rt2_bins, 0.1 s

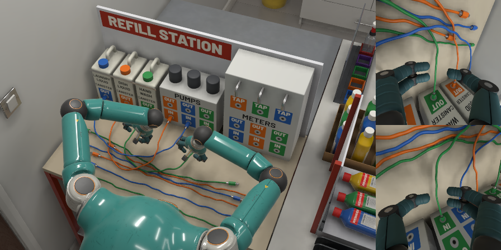R 510 71 93, 22 35 -91, 13 92 38, 29, tips 0 -24 129, 12 23 131, -12 22 130. L 508 333 91, 12 56 -82, -5 83 56, 29, tips 0 24 129, 12 -23 130, -12 -23 130. Base. Camera -492 -436 1623, 57 29 -77, 42 -91 -3

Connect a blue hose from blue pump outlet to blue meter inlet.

0 125 117 127 124 131 111 197 128 128 128 128 128 128 128 128 128 124 137 127 123 121 143 196 128 128 128 128 128 128 128 128 128 128 128 128
